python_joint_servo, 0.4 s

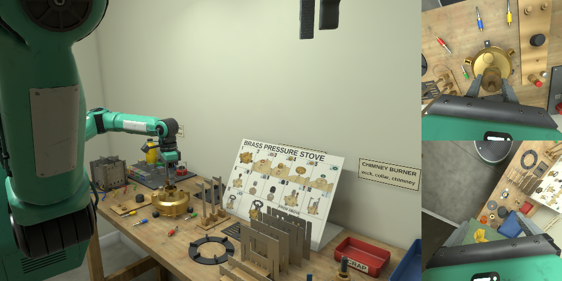R joints 2 147 6 66 -37 115 -149, 402 -533 602, 0 0 -100, 65 76 0, 110. L joints 100 48 -96 115 -84 88 -127, 517 199 131, 0 0 -100, 23 97 0, 44. Torso joints 602. Base. Camera 36 -802 548, 55 80 -23, 82 -57 -4
right.servo_j([0.043, 2.562, 0.103, 1.154, -0.643, 2.010, -2.597])
right.gripper.move(0.110)
left.servo_j([1.738, 0.832, -1.670, 2.005, -1.458, 1.542, -2.211])
left.gripper.move(0.044)
torso.move(0.602)
base.move(0.000, 0.000, 0.000)

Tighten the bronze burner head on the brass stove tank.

right.servo_j([0.042, 2.563, 0.103, 1.150, -0.642, 2.012, -2.598])
left.servo_j([1.726, 0.832, -1.653, 2.001, -1.460, 1.556, -2.913])
left.gripper.move(0.035)
torso.move(0.601)
